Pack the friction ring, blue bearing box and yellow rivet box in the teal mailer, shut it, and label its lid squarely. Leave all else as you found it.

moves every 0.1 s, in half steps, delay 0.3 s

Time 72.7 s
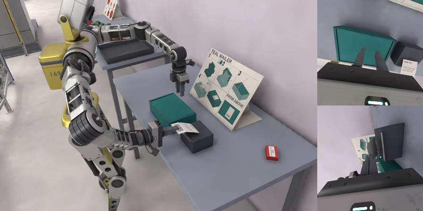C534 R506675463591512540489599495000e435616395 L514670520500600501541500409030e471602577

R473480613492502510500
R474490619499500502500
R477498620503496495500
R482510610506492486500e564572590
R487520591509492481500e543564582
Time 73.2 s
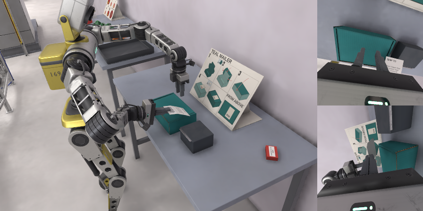C534 R498668491590522537480597491000e451625406 L514670520500600501541500409030e471603577

R490536555509494487500
R495546520
R501548502
R500544500
R500536500
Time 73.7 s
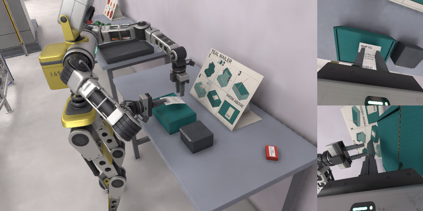C534 R495675511590510543491599496000e460641423 L514670520500600501541500409030e471602577

R499526498
R499514498
R500504500
hold
hold
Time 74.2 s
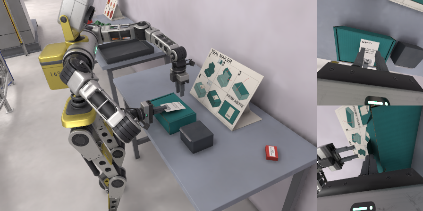C534 R495684511590510543491599496000e459644425 L514670520500600500541500409030e471602577

L498520499
L495542497500498500500
L493560498
L493568498498496501500
L494558500
L496540499
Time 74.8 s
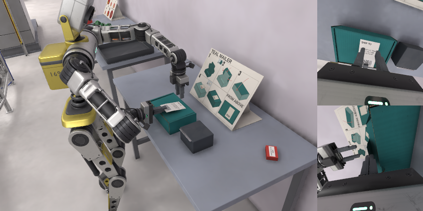C534 R495684511590510543491599496000e459644425 L513676520500600501542500409030e471607576

L499526498
L500520500
L500512500
hold
hold
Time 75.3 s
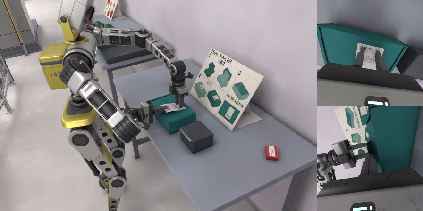C534 R495684511590510543491599496000e459644425 L512688519500600500543500410030e471613575

R498494501500500500513 L501510502500500500500
R498488499
R491488488
R485494477
R489500461
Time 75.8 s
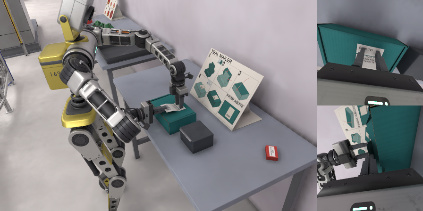C534 R495683511590510543491599496013e459644425 L512688519500600500543500410030e471613575

R498498449
R514496436e483460453
R526492429499500498510e482448449 L500508500
R533476425 L496494499
R537458422500500500512 L491478496
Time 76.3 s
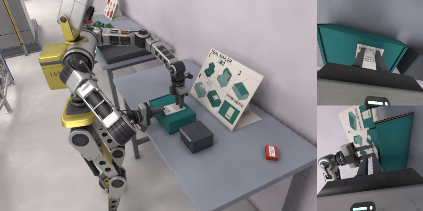C534 R493681501590510543491599496013e455637415 L512688519501600500543500410030e471613575

R537442424 L471478485
R536434426500500500511 L452492478
R533438431 L462508483
R529446438500500500504 L481518493
R523460454 L493522496
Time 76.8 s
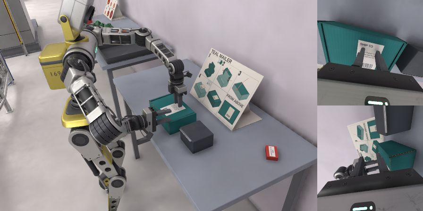C534 R502671480590510543491599495046e442618399 L508685517500600500543500410030e471610576

R515474471 L498520499
R506486486
L500508500
L498492499
L491478496
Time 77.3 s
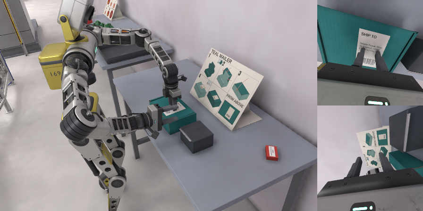C534 R508659467590510543491599495050e431610393 L504688515501600500543500410030e471612576

L471478485e502478501
L452494478
L464508481
L483518490
L493522498
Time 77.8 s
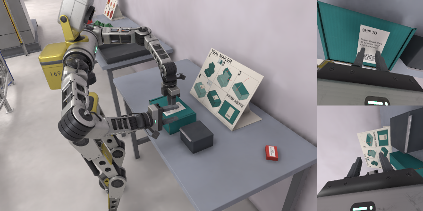C534 R508659467590510543491599495050e431610393 L499685513500600500543500410030e471608576

L498518499
L500510500
hold
hold
hold
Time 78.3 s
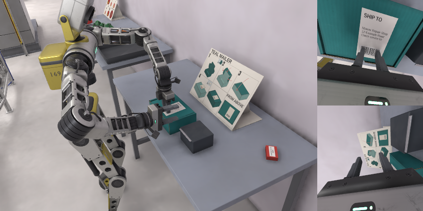C534 R508659467590510543491599495050e431610393 L495689511500600500543500410030e471610575

L500492500
L498470501500500500503
L494442510500500500500
L483428523500500500508
L470426543
L457432562501500502509
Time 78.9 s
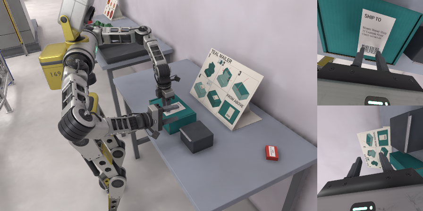C534 R508659467590510543491599495050e431610393 L495682512500600500543500410033e471606577

L453434571
L453436571501500502507
L455442564
L459450557
L470462543
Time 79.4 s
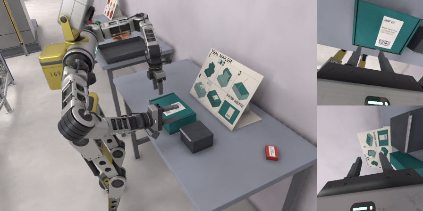C534 R508659467590510543491599495050e431610393 L484663528501600500543500410057e467593597

L481476528
L491488513
L499496502500500500503
L500500500
hold
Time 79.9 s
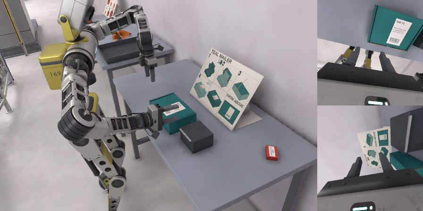C534 R508659467590510543491599495050e431610393 L477654538500600500543500410057e462588608

hold
hold
hold
hold
hold
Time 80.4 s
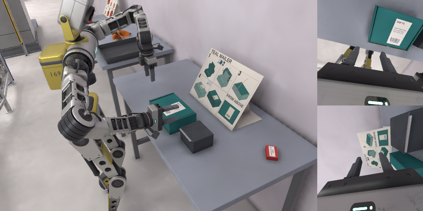C534 R508659467590510543491599495050e431610393 L477654538500600500543500410060e462588608

hold
hold
hold
hold
hold
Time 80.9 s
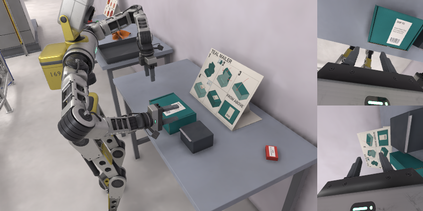C534 R508659467590510543491599495050e431610393 L477654538500600500543500410060e462588608

done
